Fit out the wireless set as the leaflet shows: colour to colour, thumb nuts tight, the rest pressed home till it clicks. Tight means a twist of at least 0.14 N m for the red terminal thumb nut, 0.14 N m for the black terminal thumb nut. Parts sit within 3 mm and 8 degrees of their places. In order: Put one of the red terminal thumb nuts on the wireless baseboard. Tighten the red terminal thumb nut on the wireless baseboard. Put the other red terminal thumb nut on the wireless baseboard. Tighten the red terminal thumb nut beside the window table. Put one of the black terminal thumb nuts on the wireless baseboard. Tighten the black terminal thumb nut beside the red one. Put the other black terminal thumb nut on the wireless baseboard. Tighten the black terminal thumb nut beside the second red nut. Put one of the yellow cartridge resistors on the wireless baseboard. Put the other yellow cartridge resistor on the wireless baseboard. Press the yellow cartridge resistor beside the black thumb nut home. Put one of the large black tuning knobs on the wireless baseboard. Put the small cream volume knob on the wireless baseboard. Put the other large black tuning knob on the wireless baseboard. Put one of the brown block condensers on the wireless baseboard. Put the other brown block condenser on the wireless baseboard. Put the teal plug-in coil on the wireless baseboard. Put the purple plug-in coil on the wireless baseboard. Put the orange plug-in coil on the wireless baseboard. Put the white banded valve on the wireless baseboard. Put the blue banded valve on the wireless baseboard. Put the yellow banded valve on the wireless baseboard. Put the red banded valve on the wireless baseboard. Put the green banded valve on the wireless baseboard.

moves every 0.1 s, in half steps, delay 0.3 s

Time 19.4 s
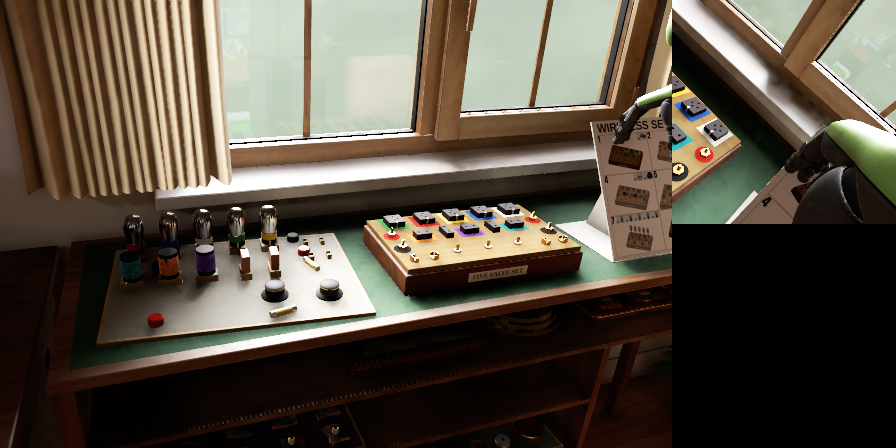C525 R654579520500600500447500585096t515488623i521606624m504606625r487607622e695474465

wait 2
Ri501500500r500489501
Ri502500500m501500500r500458494
Ri502500500m502500500r502437467
Rr503450448
hold
Rr501496479
Rr500499493
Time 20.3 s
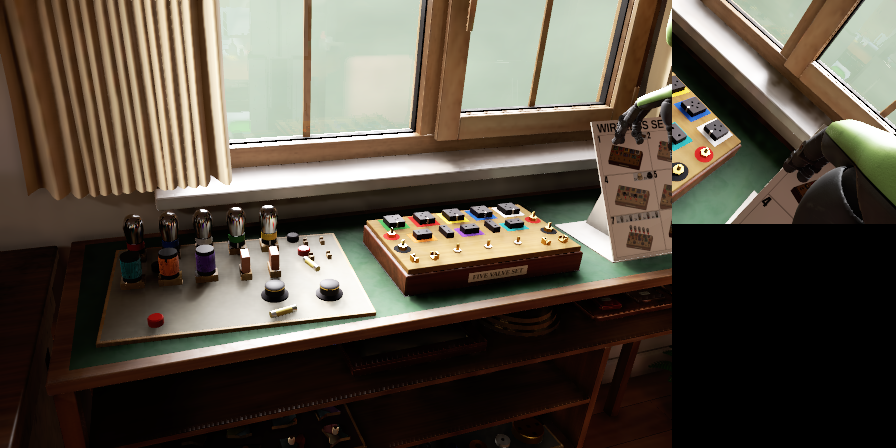C525 R654580520500600500447500585096t515488623i523605624m505606625r488562613e695474465

Rr500500495
E491499
Rr500501498 E468498
E435496
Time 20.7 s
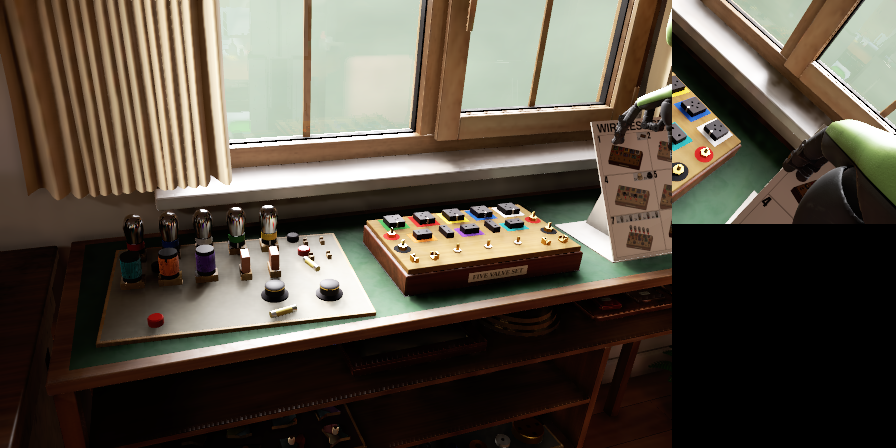C525 R654579520500600500447500585096t515488623i523606624m506606625r490539570e695474465

E402494
E378493
E365492
E366492
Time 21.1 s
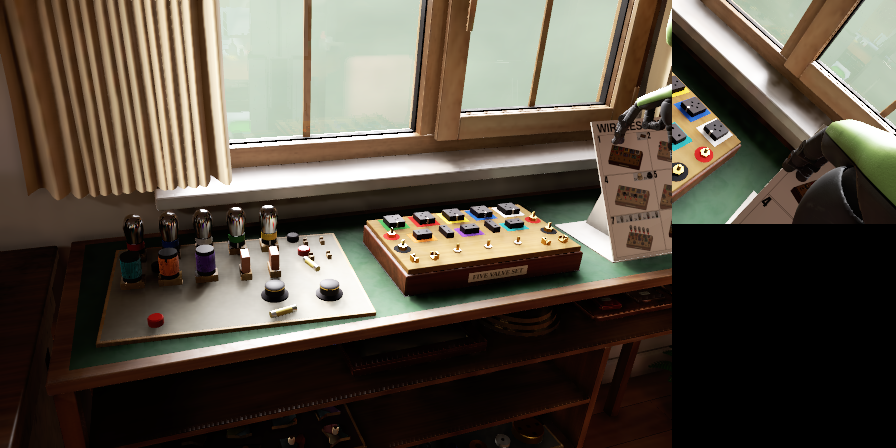C525 R654579520500600500447500585096t515488623i523606624m506606625r490540566e695474465

E381493
E409494
E445497
hold
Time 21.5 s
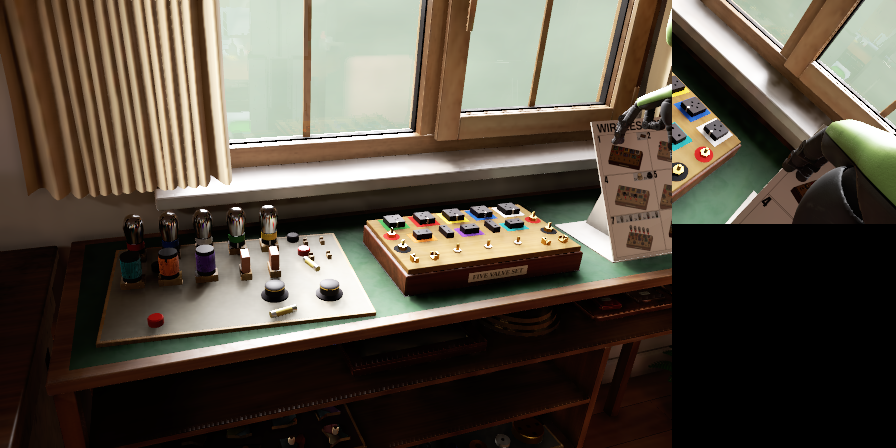C525 R654579520500600500447500585096t515488623i523606624m506606625r490540566e695474465

hold
hold
hold
hold
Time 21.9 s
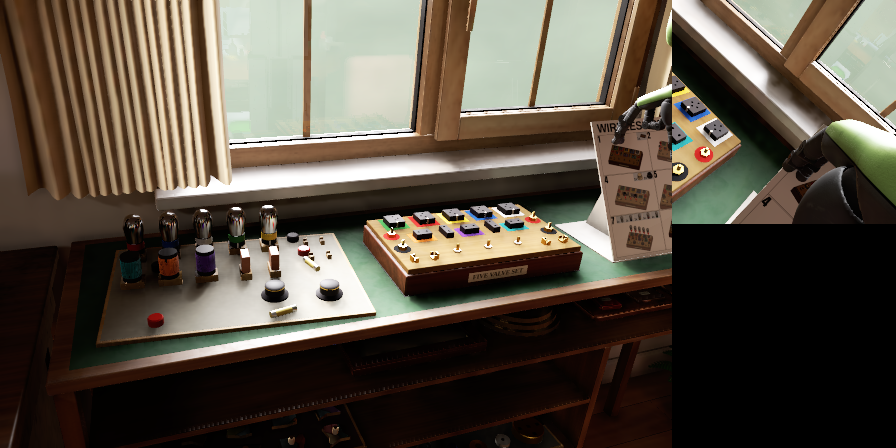C525 R654579520500600500447500585096t515488623i523606624m506606625r490540566e695474465

hold
R494498496496496506500t500504501i500493501m500496500
R488496491491492510500t500512501i500485501m500488500
R483492487487486516500i501486501m500488500
R478484480481480524500t500513500i501489500m500488500
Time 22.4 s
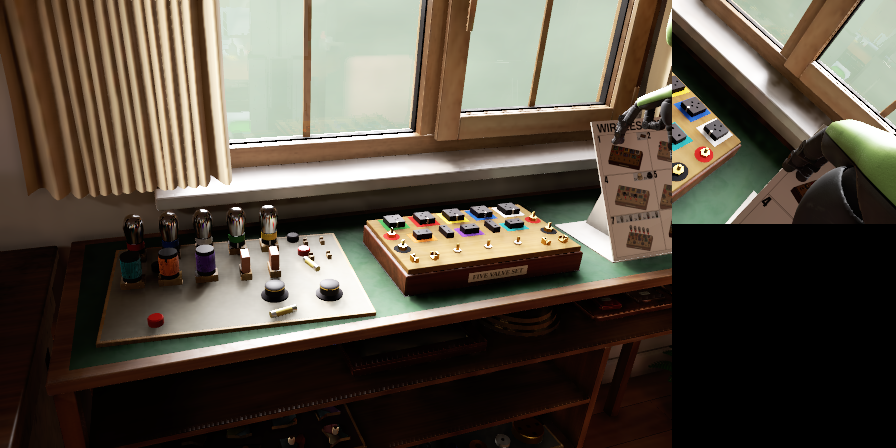C525 R653579520500600500447500585096t515488623i523605624m506606625r490540566e695474465

R477476472477476530500t500512500i500489500m500488500
R481468466473474531500t500513500i500489500m500488500
R488464466474476529500t500513500i500489500m500488500
R492462467477478525500t500511500i500488500m500488500
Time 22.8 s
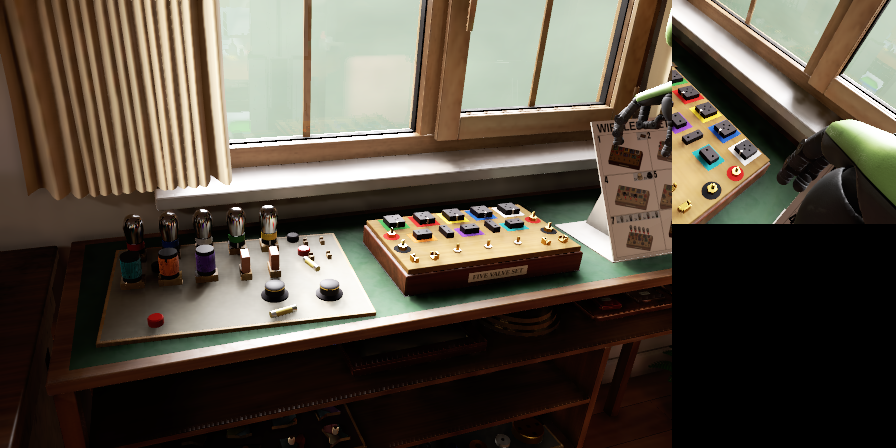C525 R649577516486598487437501578072t515503624i524588626m506591625r490540566e695474465

R494468472482482519500t500510500i500494500m500489500
R498476482488488513500t500502500i500495500m500495500
R499488492t500502500m500497500
R501496496t500499500
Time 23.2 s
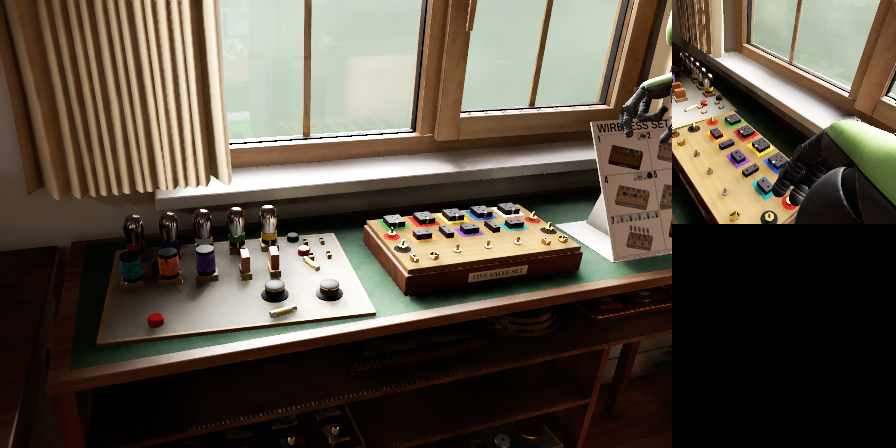C525 R646569508471590467424500565041t515518624i524573626m506576625r490540566e695474465

Rt501510498i499494498m500494498r500500499
Rt500503500i500500499m501499500r500500501
R500500500500500500500t500508499i500497499m500497499r500500499
Rt499498501i500503501m500502501r500500501 B500500506
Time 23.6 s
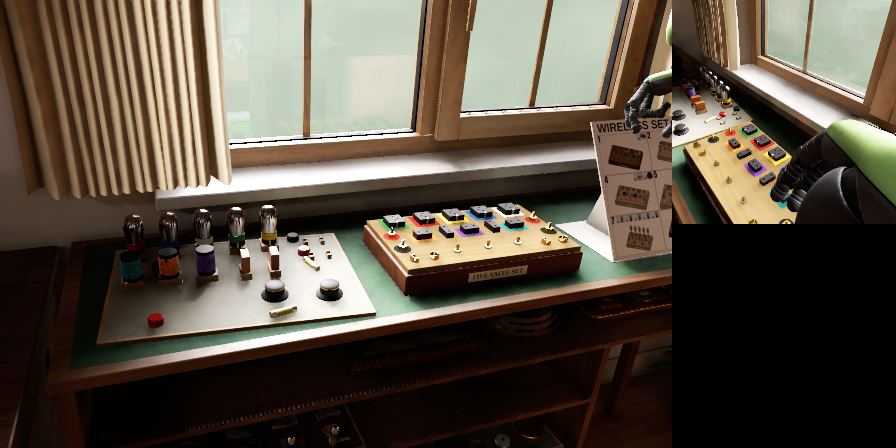C525 R646567506469587462422499562035t515520624i524570626m506571625r490540566e695473465

Ri500502501 B499500515
B498500527
R496498499 B498500537
Rt500499500 B498500547
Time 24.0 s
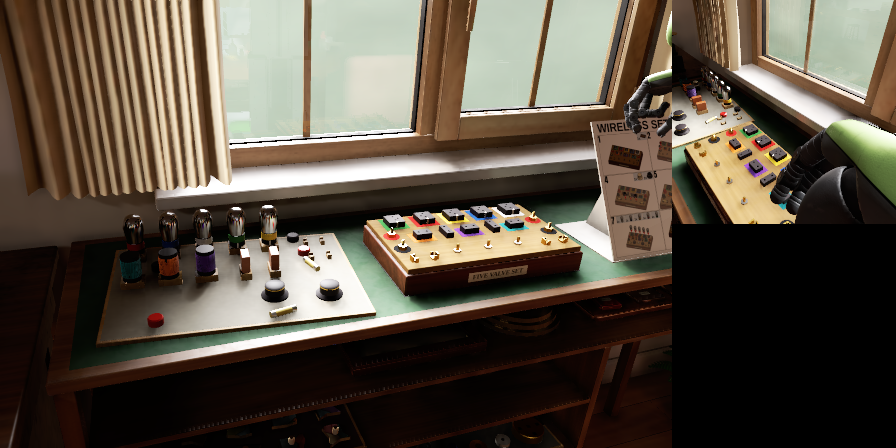C525 R644567507469587462421499562027t515526624i523569625m506569625r490540566e695474465

B497500556
R496500501 B496500563
B496500569
R498498498 B496500574
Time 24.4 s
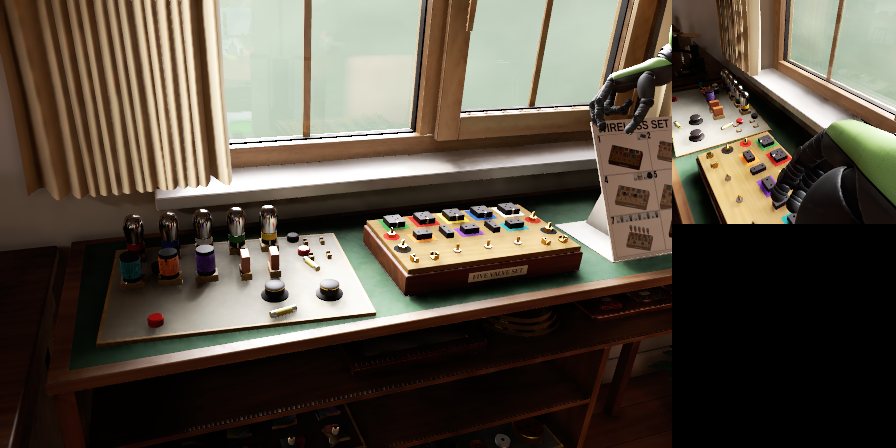C525 R628566510474587458414499551031t515524624i524570625m506570625r490540566e685473474

B495500577
B495500578
B495500579
B496500578
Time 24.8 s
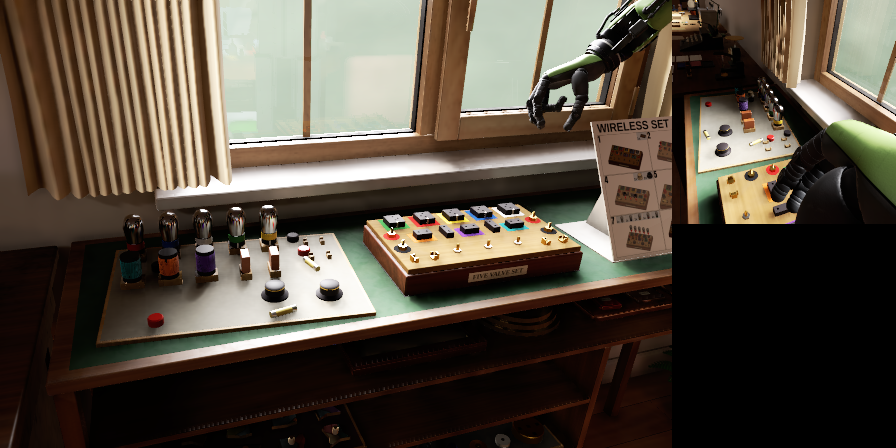C525 R599566510483587454405499532031t515523624i524570625m506570625r490540566e663473486

B496500574
B496500569
B496500563
B497500556
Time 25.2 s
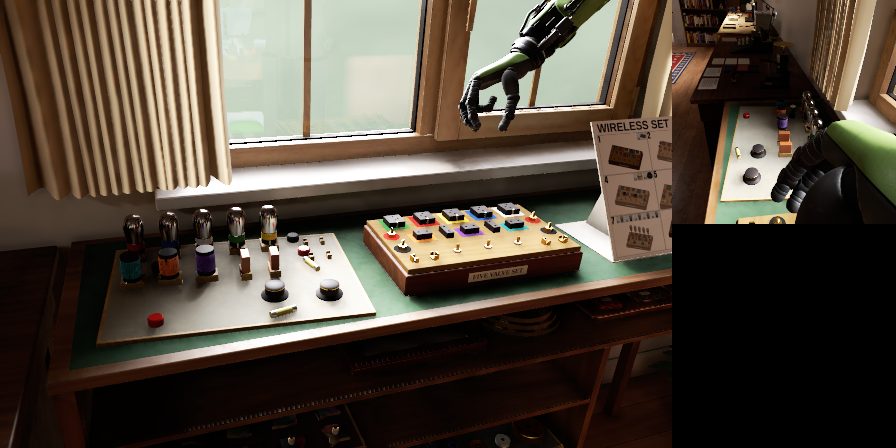C525 R567566503495587451400499509031t515523624i524570625m506570625r490540566e635473495

R503500499 B497500547
R502500501 B498500538
B498500527
R502500501 B499500517
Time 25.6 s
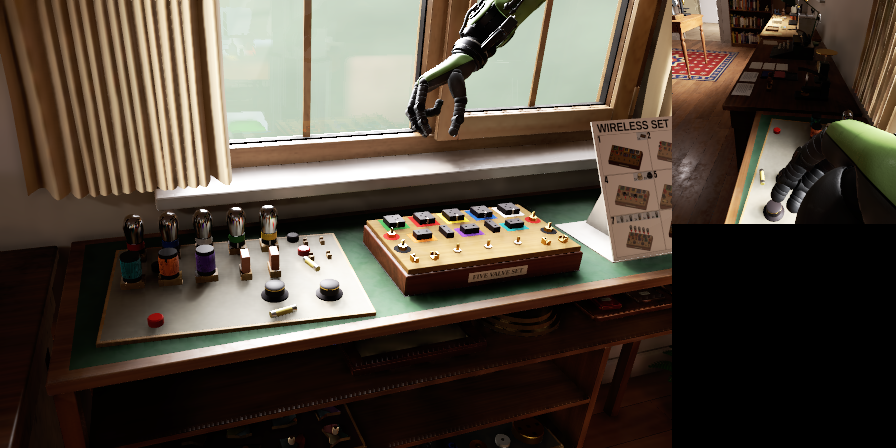C525 R544566492504587451400499490031t515523624i524570625m506570625r490540567e611473498

R504500502
B506500505
B516500510
B526500519
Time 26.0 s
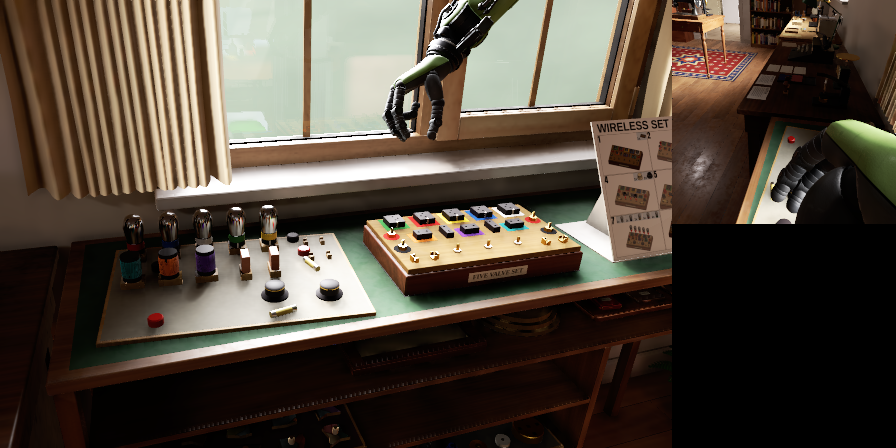C525 R536566487508587451401499483031t515523624i524570625m506570625r490540567e601473497

B536501526
R488502497 B545501533
B552502538
B558502543
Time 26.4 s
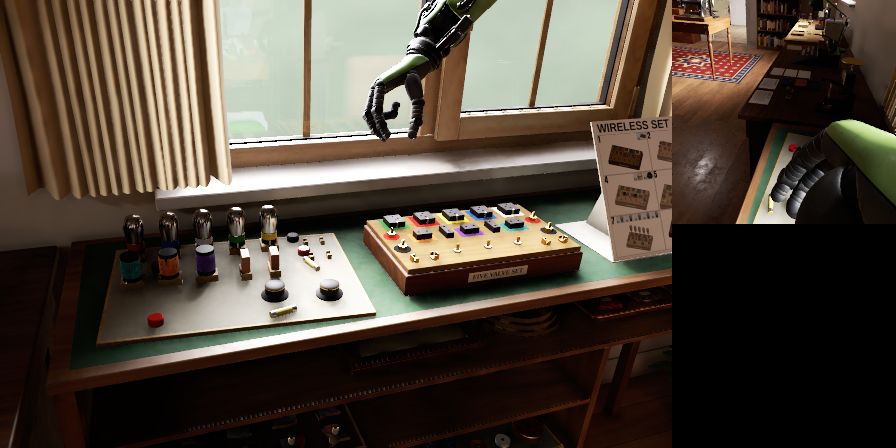C525 R524566486509587452402499479031t515523624i524570625m506570625r490540567e590474498

B563503546
B566503549
B567503550
B567503549
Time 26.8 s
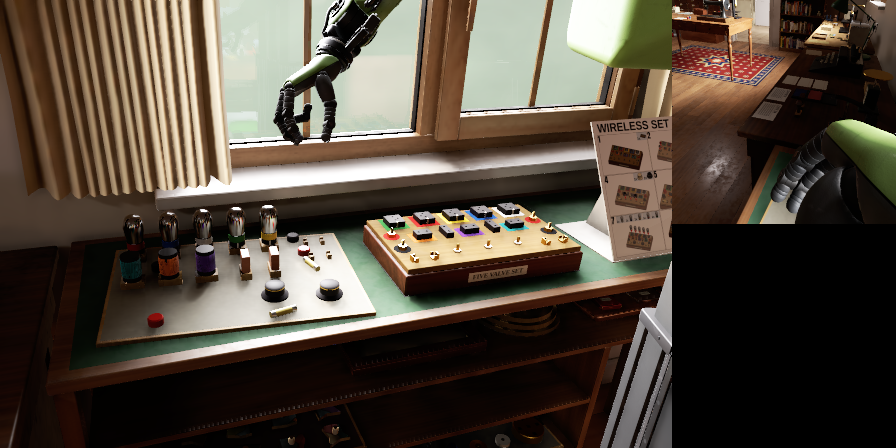C525 R486566477515587453406499467031t515523624i524570625m506570625r490540567e553473497

B565503548
B561503545
B555502541
B549502536
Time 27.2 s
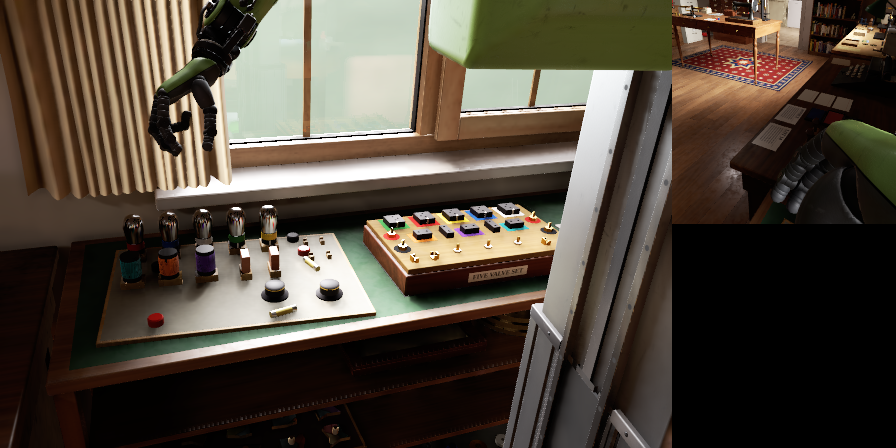C525 R441567459523587456412499453031t515523624i524570625m506570625r490540567e505473490

B541501531
B532501523
R506498501 B522501516
R507498503 B512501509
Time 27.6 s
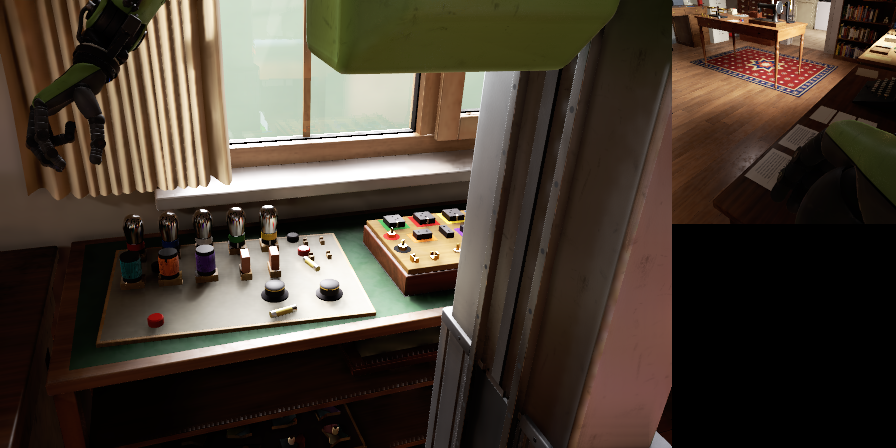C525 R408567440528587459418499443031t515523624i524570625m506570625r490540567e466473478

hold
hold
hold
R500500500
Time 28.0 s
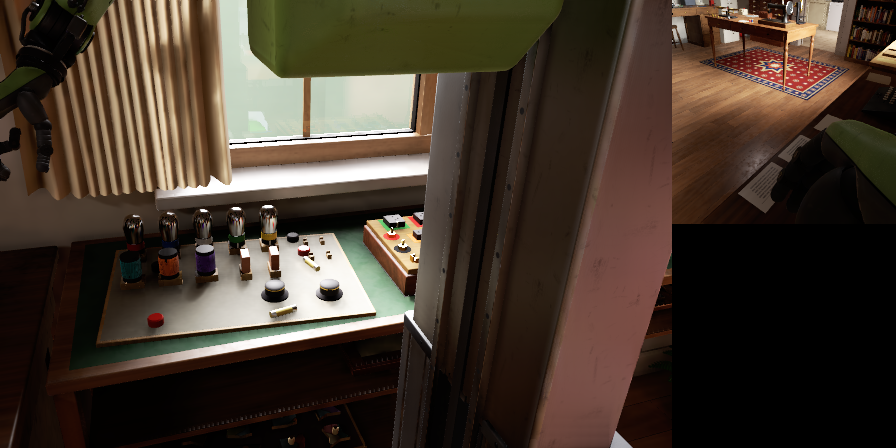C525 R397567433530587461421500439031t515523624i524570625m506570625r490540567e450473471

hold
hold
hold
hold
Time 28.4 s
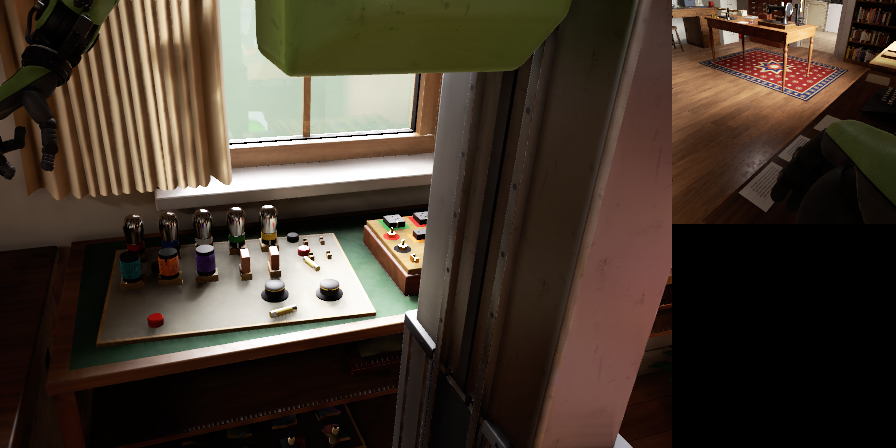C525 R398567434529587460420499439031t515523624i524570625m506570625r490540567e450473472

R513506505499498498500 B500500500
R527514508498496494500
R544526516498496489500
R559538520498498487500
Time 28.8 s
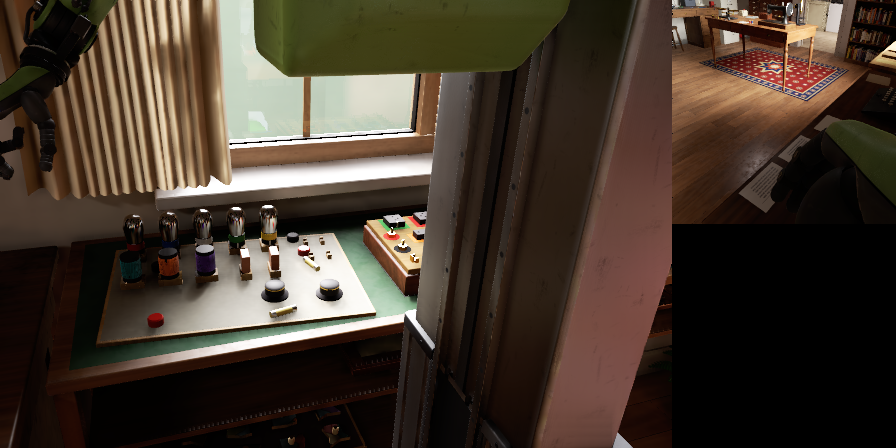C525 R398567433529587460421499439031t515523624i524570625m506570625r490540567e450473471

R568552519502502489500
R567564513509508492500
R552570501519516499500
R536572493526522506500
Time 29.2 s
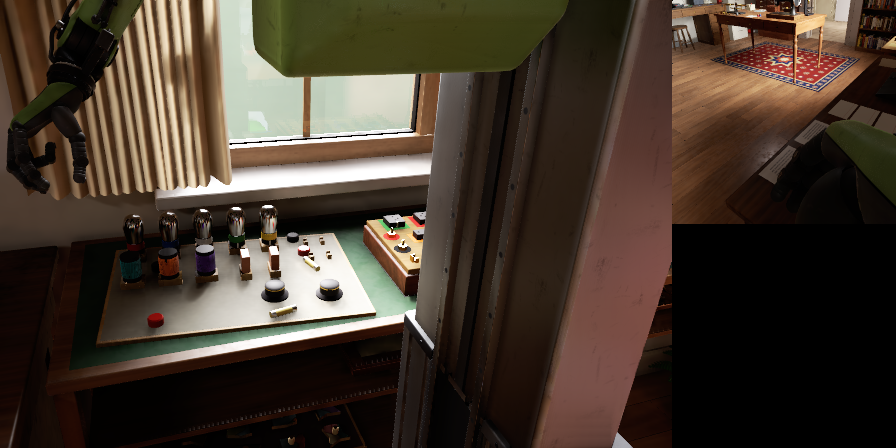C525 R409574437537584460422504438031t515523624i524570625m506570625r490540567e452476472

R523564492531526510500
R517552496534528511500
R515544504534532511500
R521536513534536511500
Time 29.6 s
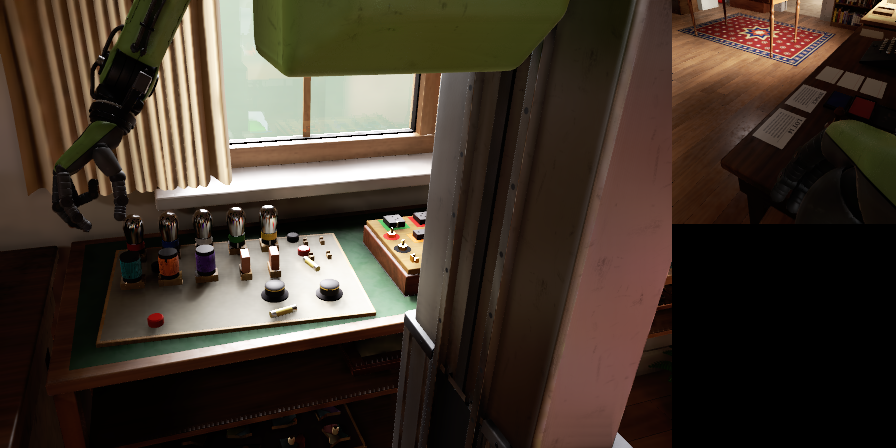C525 R419589438531589468414512450031t515523624i524570625m506570625r490540567e458481475

R526530521533538509500
R532524526532540508500
R537518526529540504500
R538512525527536501500
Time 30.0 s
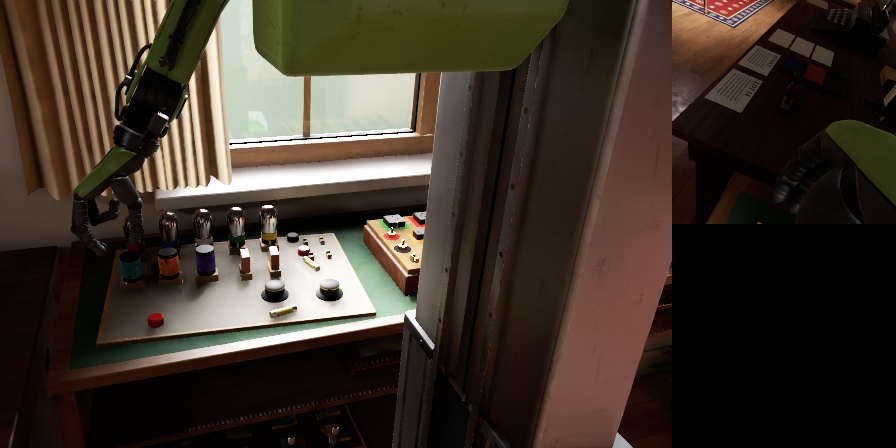C525 R423598440518597485404514477031t515523624i524570625m506570625r490540567e467486478

R530510519520524501500
R517512510510514500500
R508508504503506501500
hold
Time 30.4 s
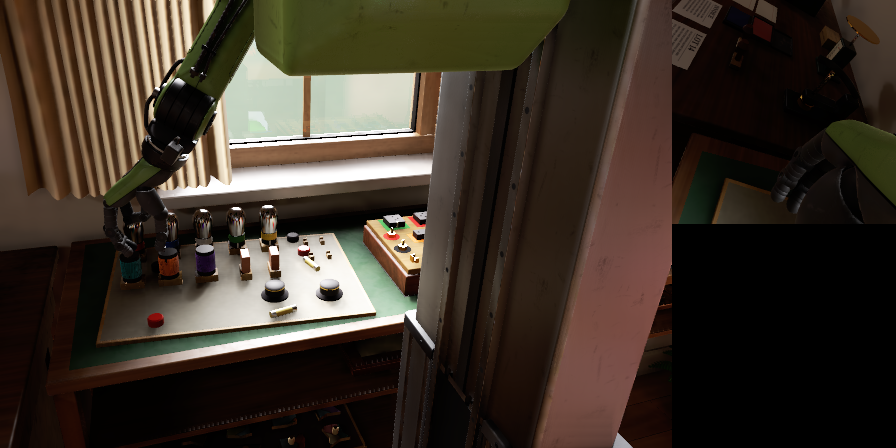C525 R430602446514599501401513507031t515523624i524570625m506570625r490540567e480494479

hold
hold
R496506498501496502500
R494516499501492504500
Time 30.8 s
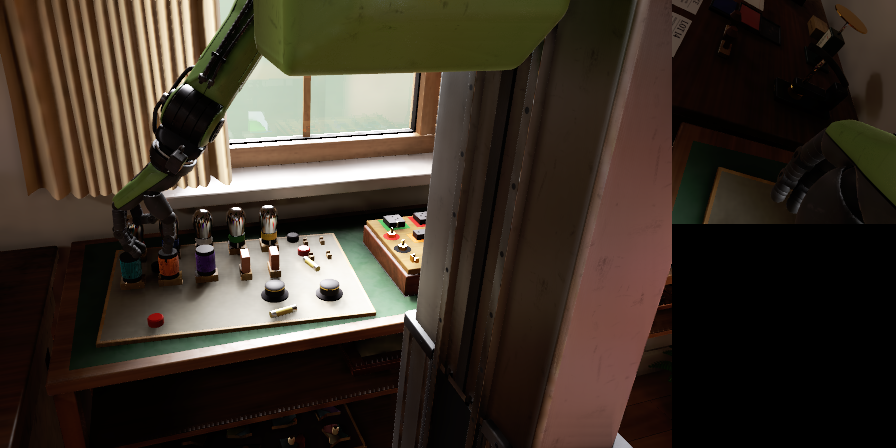C525 R432603447513599503401513511031t515523624i524570625m506570625r490540567e486498478

R495540503497496509500
R497564507493500512500
R498578504493504512500
R497578502497506509500
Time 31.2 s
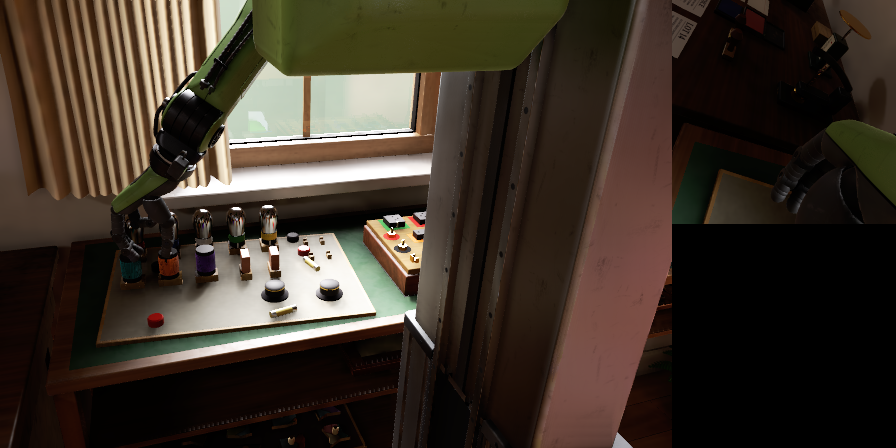C525 R431606447510599504401510508031t515523624i524570625m506570625r490540567e489501477

R496562498497504507500
R497542495
R496520498501500502500
R498506501
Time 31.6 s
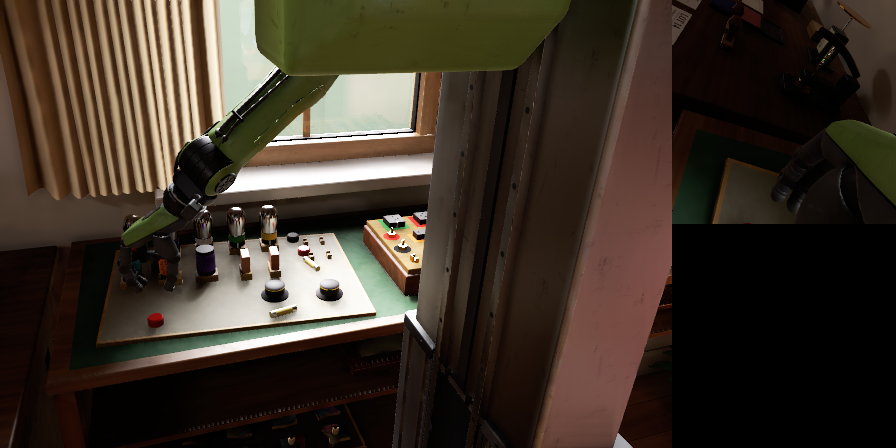C525 R431622448503600499401503511031t515523624i524570625m506570625r490540567e504522467

hold
hold
R500512500
R500526500501500502500
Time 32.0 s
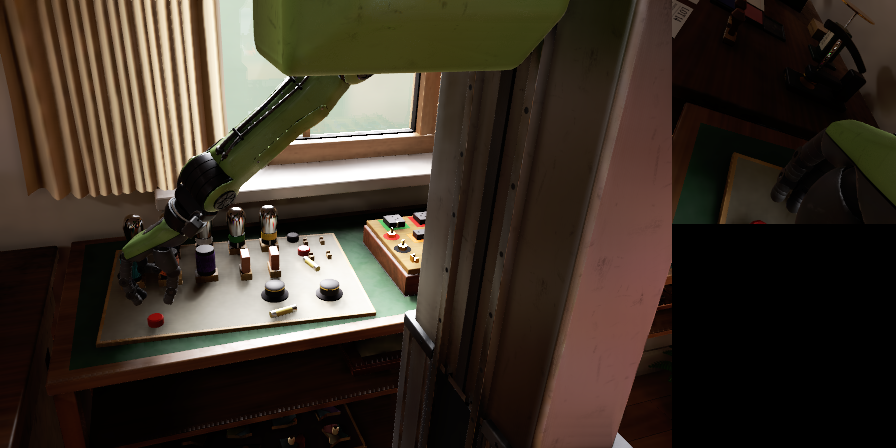C525 R430626448501600499401502511031t515523624i524570625m506570625r490540567e506528462

R499534498
R499538498501502502500t500504500i500496500m500496500
R497532499t500508500i500492500m500492500
R500522500t500505499i500498499m500498499r500500499
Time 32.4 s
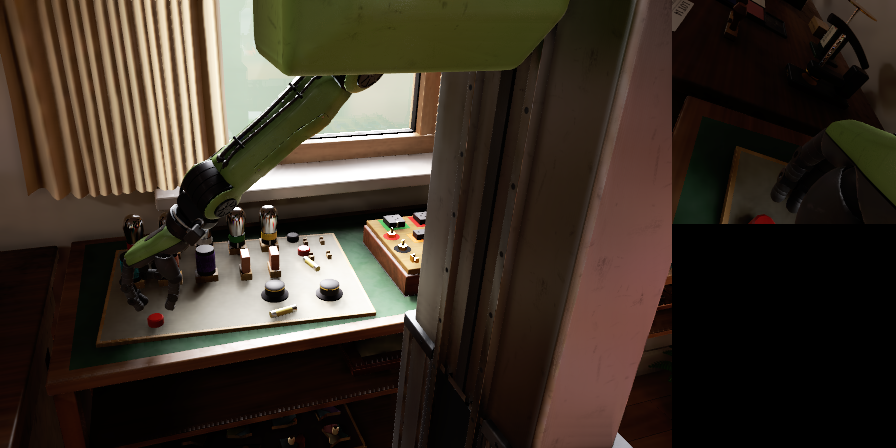C525 R430630448501600500401501511031t515523624i524570625m506570625r490540567e506531459

R500512500t500502500i500497500m500497500
R500504500498502501500t500502500i500498500
Rt501507499i499494499m500495499r500500499
R500500500500500500500t501513497i499493498m500494498r500500497
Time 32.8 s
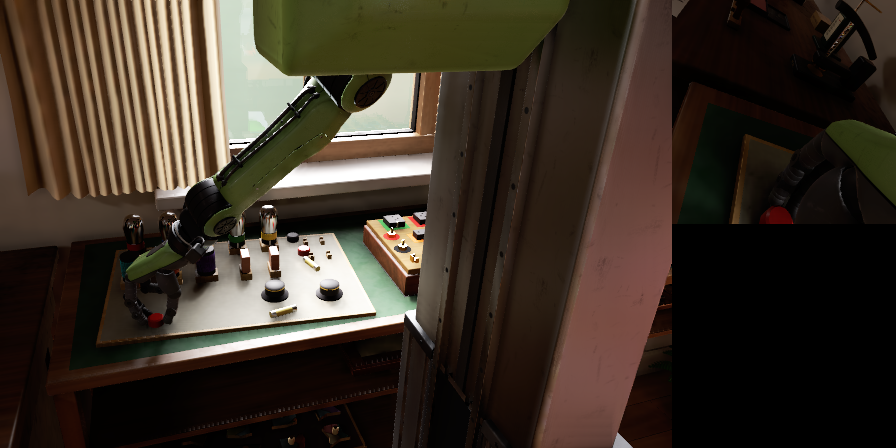C525 R430636448500600500401500512022t515528624i524566625m506566625r490540566e506536454

Rt501514496i499493498m500493497
R500500500t501515496i499492498r500500497
Rt501514496r500500497
Rm500493498
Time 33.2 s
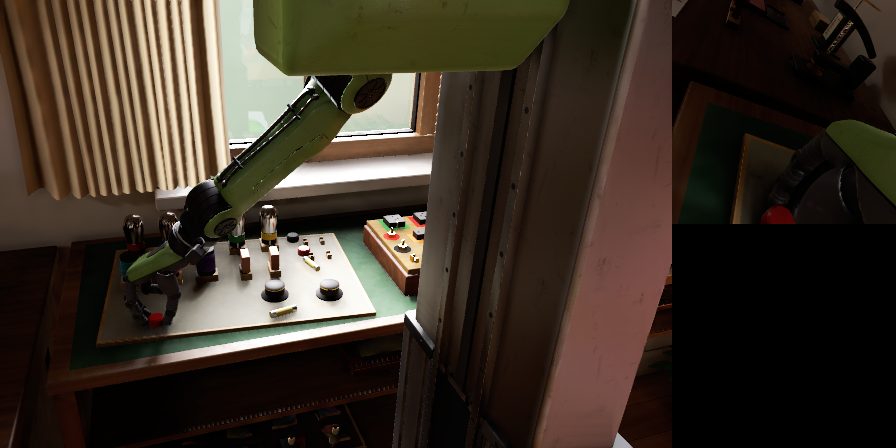C525 R430636448500600500401500512019t515529624i524564625m506564625r490540564e506537454

R500498500r500500497
R500490500
R497478499502500499500r500501497
R494462499503498498500
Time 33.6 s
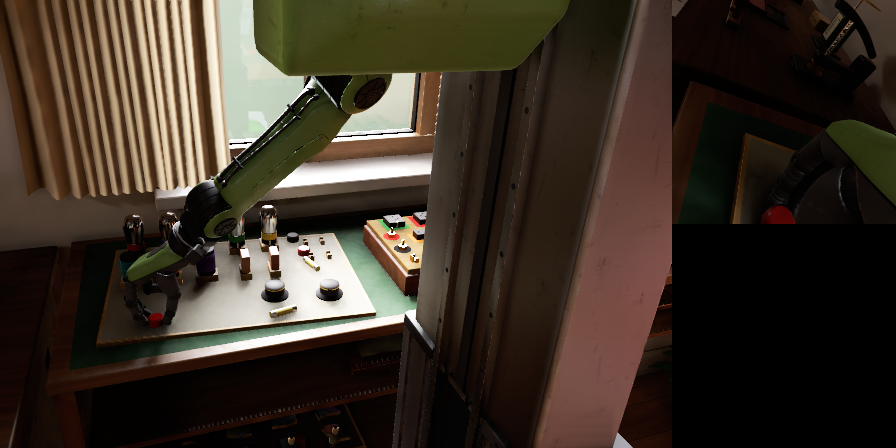C525 R430636448500600500401500512018t515530624i524563625m506563625r490540560e506537454

R491448497505498497500
R477436491508502497500i499493498r500501499
R466426485508508497500
R449432479507520500500
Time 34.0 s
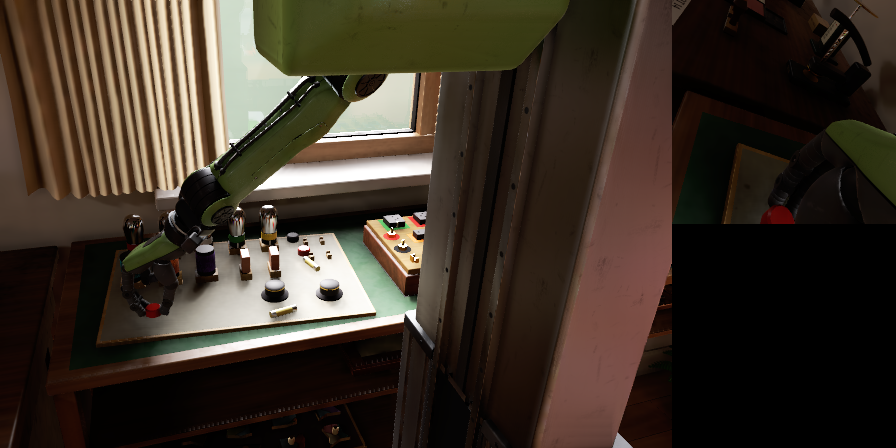C525 R429630448501600501401501511018t515530624i524563625m506563625r490541557e506533457

R441446477502532503500m500493497r500501499
R448466480498536504500
R461484485497532502500
R478494493498518501500
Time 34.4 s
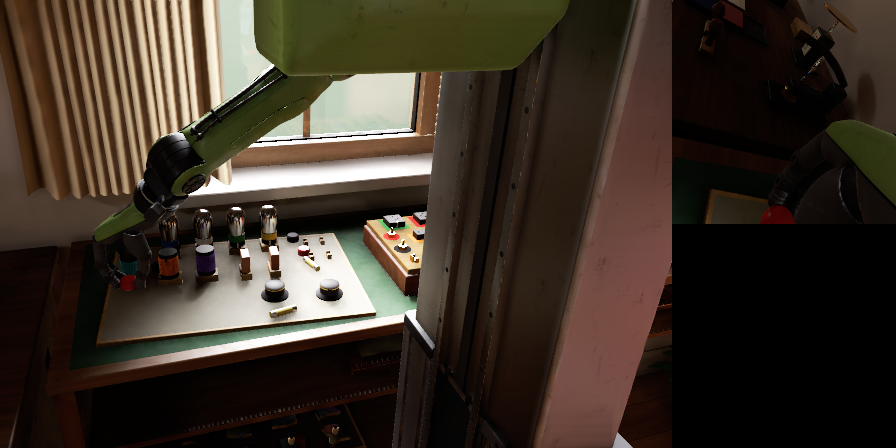C525 R420615444502600506402501522018t515530624i524563625m506563625r490542556e501527463

R492498498
hold
hold
hold
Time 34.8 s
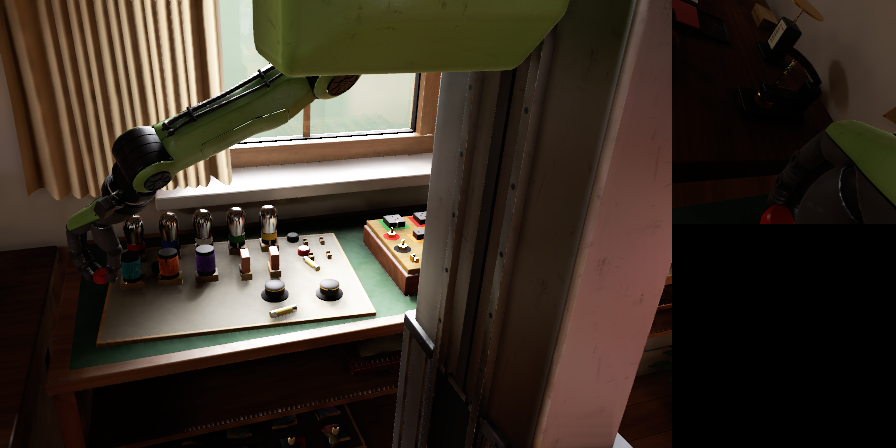C525 R413612442502600504408500540018t515530624i524563625m507563625r490543556e497533459

B497500500
B493500500
B488500500
B483500500
B478500501
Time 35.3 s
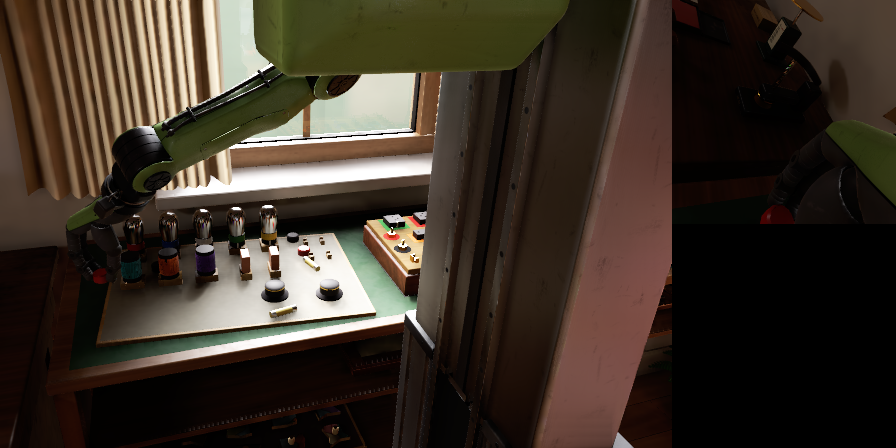C525 R413612442502600504408500540018t515530624i524563625m507563625r490543556e497533459

B473500501
B468500501
Rt502514496m499492497 B464500501
B460500500
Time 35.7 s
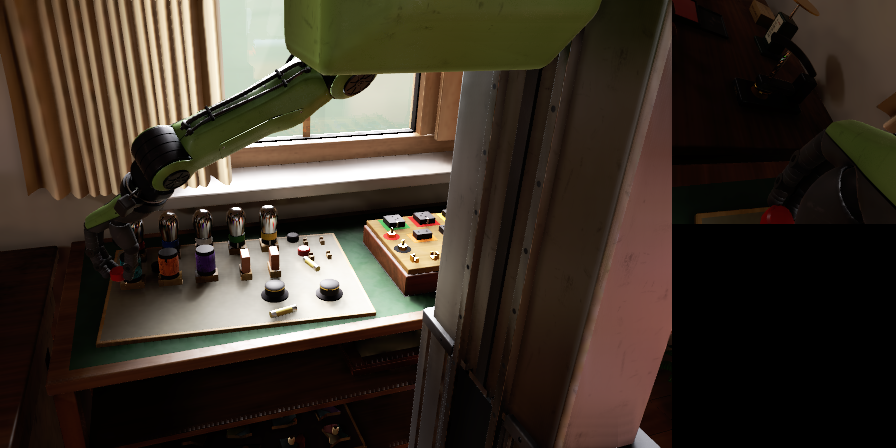C525 R420612444502600504408500540018t515530624i524563625m507563625r490543556e504533461

B455500500
B451500500
B448500500
B444500500
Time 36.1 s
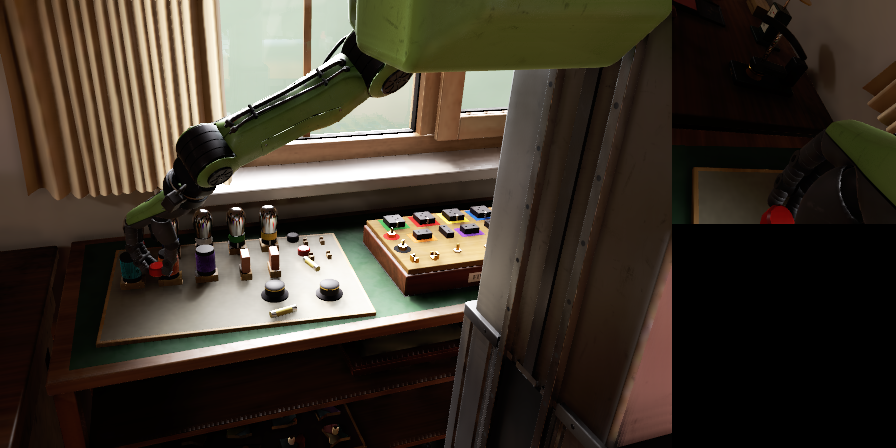C525 R435612449502600504408500540018t515530624i524563625m506563625r490543556e519533466

R500500500500502500500 B441500500
B438500499
B435500499
B433500499
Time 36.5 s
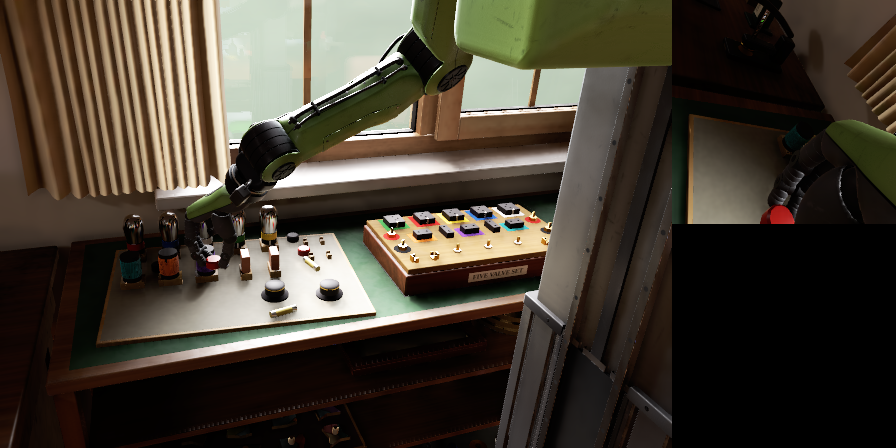C525 R457612456502600504408500540018t515530624i524563625m506563625r490543556e541533473

B431500500
B429500500
B428500500
R502498499 B427500499
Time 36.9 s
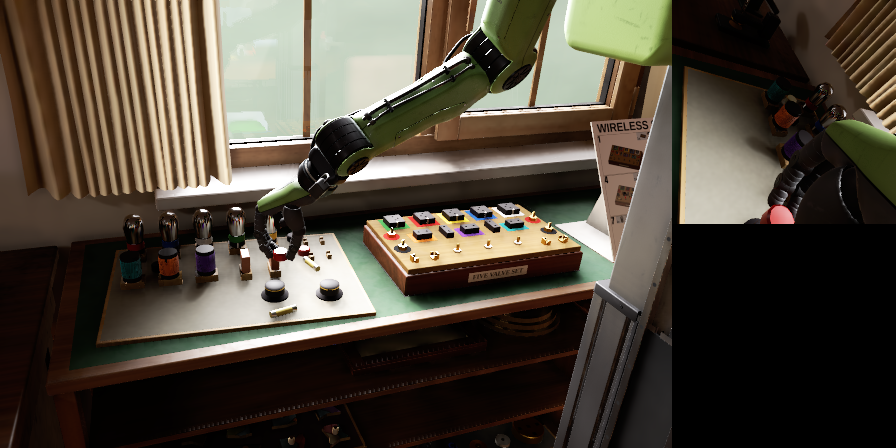C525 R484612464502600504409500541018t515530624i524563625m506563625r490543556e568533481

B426500499
B425500499
B426500500
R500500500 B426500500
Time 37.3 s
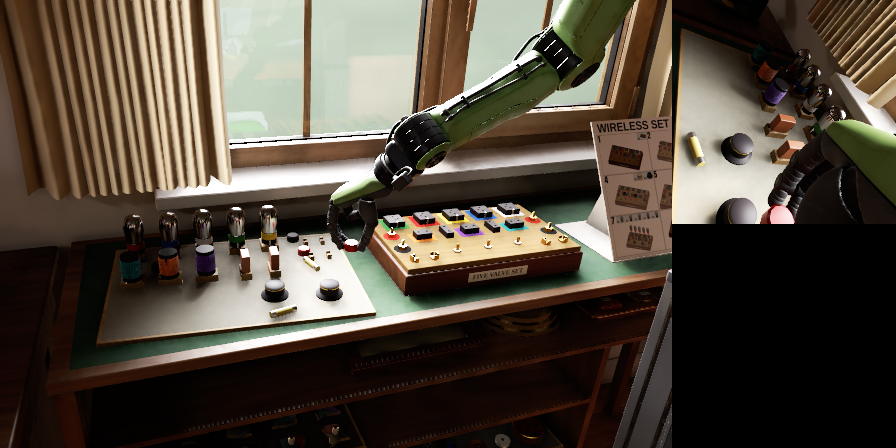C525 R514612474502600504409500541018t515530624i524563625m506563625r490543556e598533490

B426500500
B427500499
B429500499
B431500499
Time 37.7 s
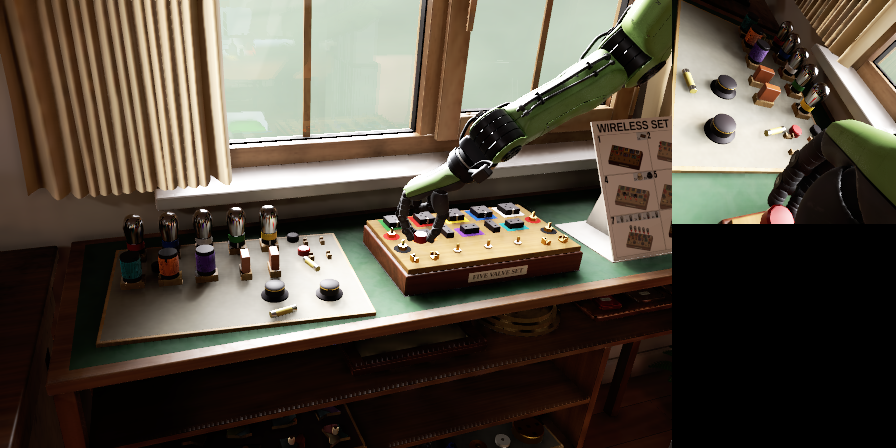C525 R545612484502600504409500541018t515530624i524563625m506563625r490543556e629533500

B432500500
B435500500
B438500500
B441500499
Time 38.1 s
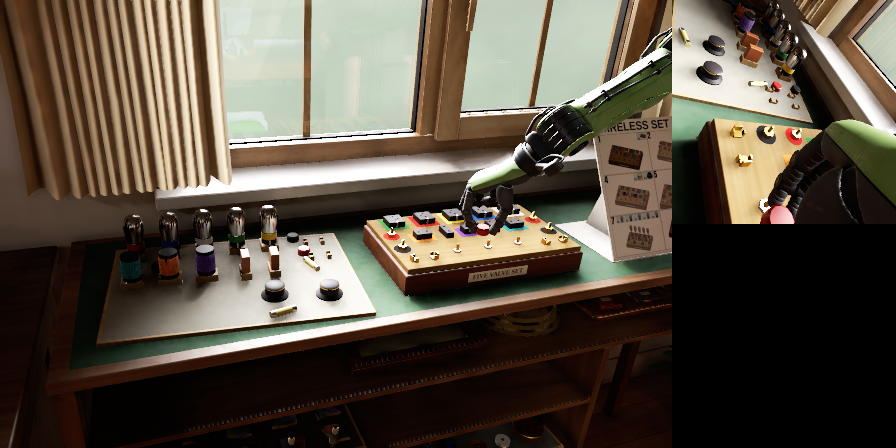C525 R576612493502600504409500541018t515530624i524563625m506563625r490543556e659533510

B444500499
B447500500
B450500500
B454500500
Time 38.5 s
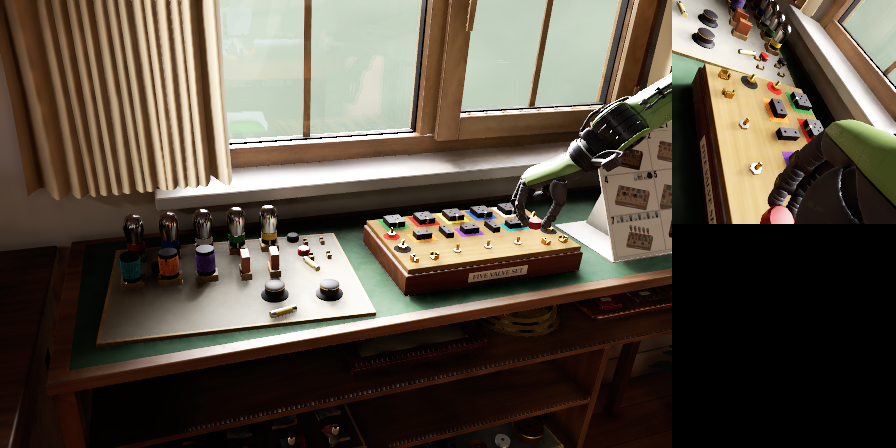C525 R602612502502600504409500541018t515530624i524563625m506563625r490543556e686533518

B459500500
B463500500
B468500499
Rt500514496m500492496 B472500499
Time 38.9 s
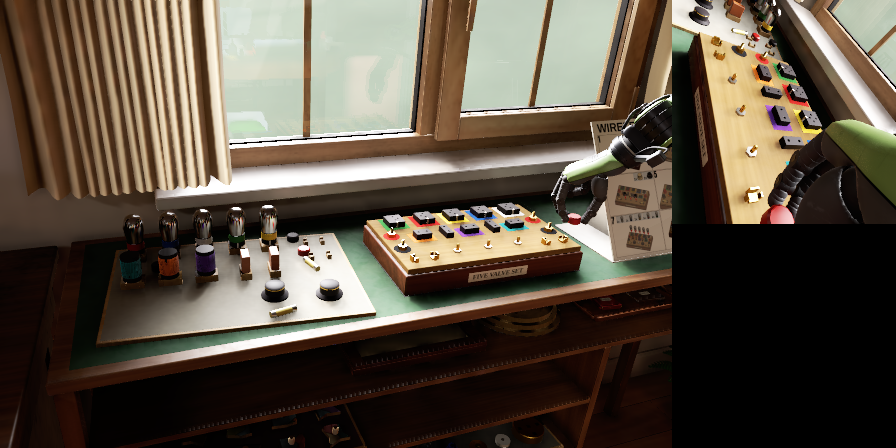C525 R623612508502600504409500541018t515530624i524563625m506563625r490543556e707533524

B477500500
B482500500
B487500500
B492500500
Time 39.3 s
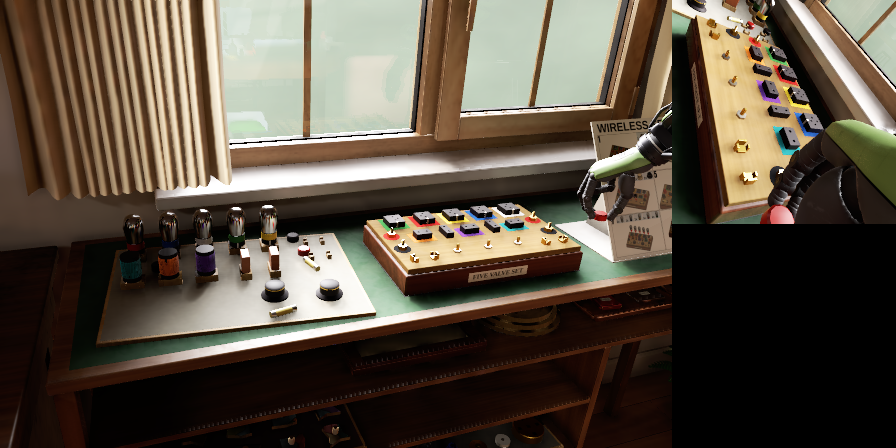C525 R637612513502600504409500541018t515530624i524563625m506563625r490543556e721533529

hold
hold
hold
R487500509501504502500
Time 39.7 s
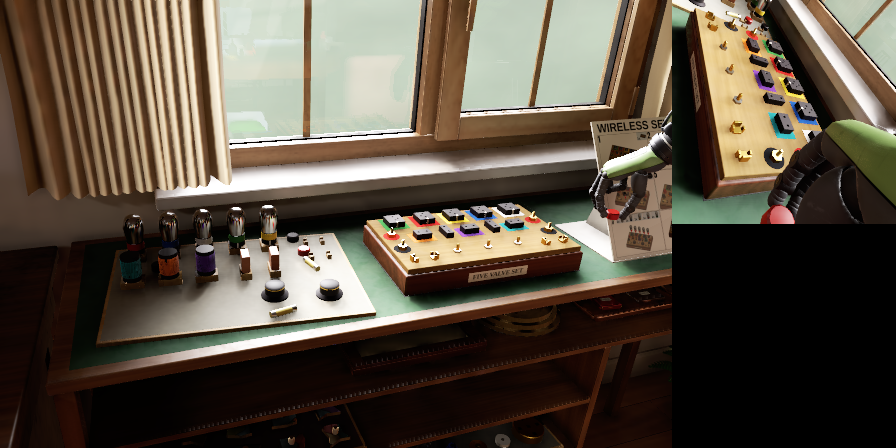C525 R643612514502600504409500541018t515529624i524563625m506563625r490543556e727533530

R470500520502508503500
R450500537505514504500
R432500549506518505500
R420502557505524507500
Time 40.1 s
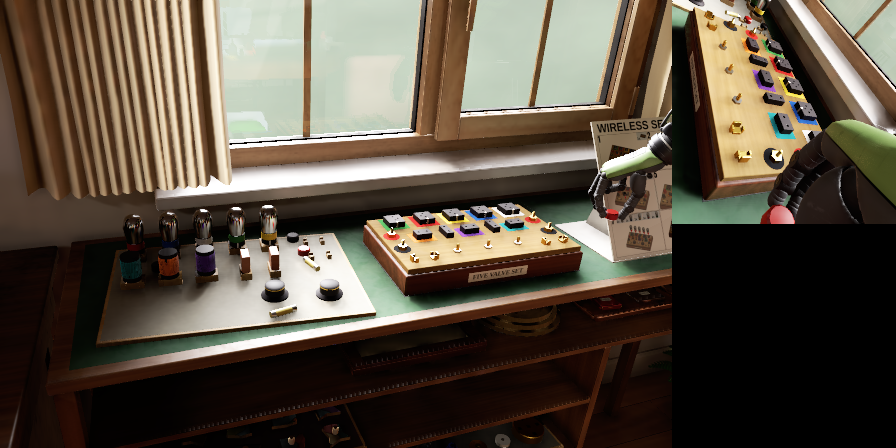C525 R642612515501600504409499542018t515529624i524563625m506563625r490543556e726534530

R416504561503528508500
R418506561501534504500
R428512554498536501500
R453518537497528499500
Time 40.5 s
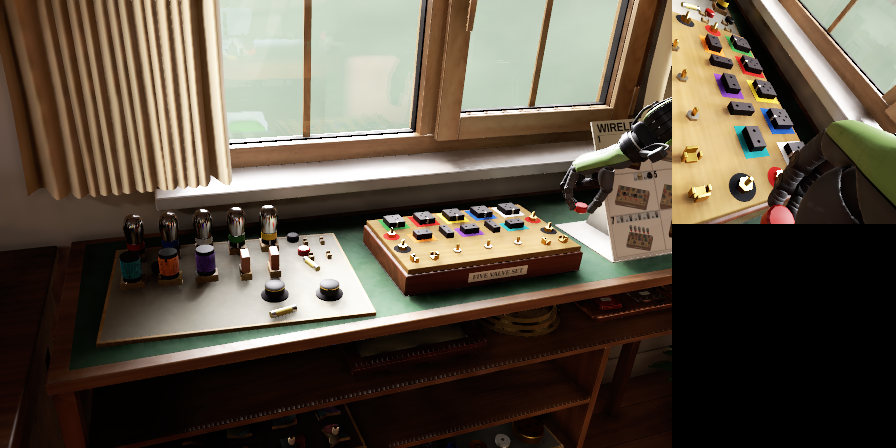C525 R628613525498600508416494554018t515529624i524563625m506563625r490543556e717538527

R476520519496516498500
R492512510
hold
hold
